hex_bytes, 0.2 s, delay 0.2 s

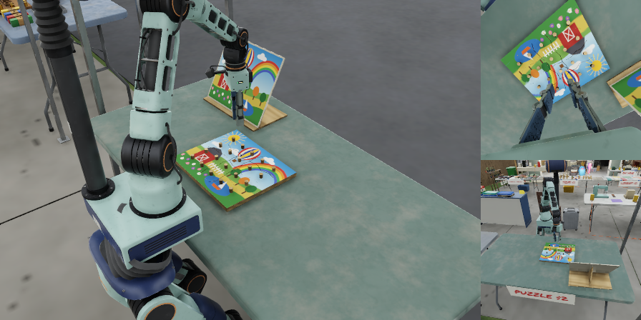R -37 814 1347, 0 100 0, -28 0 96, 34. Base. Camera 1019, -2 59 80, 100 3 0

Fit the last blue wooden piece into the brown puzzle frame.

7957BF6077FA7F75B9C0B800800800
